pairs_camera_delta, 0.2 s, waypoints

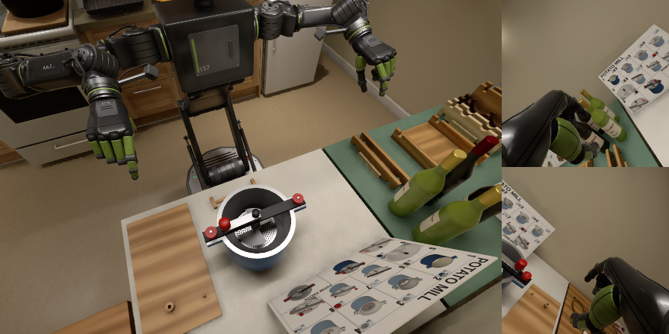R -245 -2 510, 9 89 45, 41 38 -83, 39, tips 15 9 124, 15 84 125, 7 43 74, -10 41 66, -21 39 59. L 335 -213 669, 28 81 51, -34 -41 84, 31, tips 15 -15 124, 16 -78 126, 6 -43 74, -10 -40 66, -21 -39 60. Base. Camera 759, 0 -58 -81

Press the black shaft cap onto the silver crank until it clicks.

R: position x=-2 y=-3 z=+2 rotation rx=+0.4 ry=-0.1 rz=+0.1 grip=+1 thumb thumb_x=+0 thumb_y=+0 thumb_z=+0 index index_x=+0 index_y=+1 index_z=+0 middle middle_x=+0 middle_y=+0 middle_z=+0 ring ring_x=+0 ring_y=+0 ring_z=-1 little little_x=+0 little_y=+0 little_z=+0 | L: position x=+0 y=+0 z=+0 rotation rx=+0.0 ry=+0.0 rz=+0.1 grip=+1 thumb thumb_x=+0 thumb_y=-1 thumb_z=+0 index index_x=+0 index_y=+0 index_z=+0 middle middle_x=+0 middle_y=+0 middle_z=+0 ring ring_x=+0 ring_y=+0 ring_z=+0 little little_x=+0 little_y=+0 little_z=+0 | base forward=+0 left=+0 turn_left=+0.0
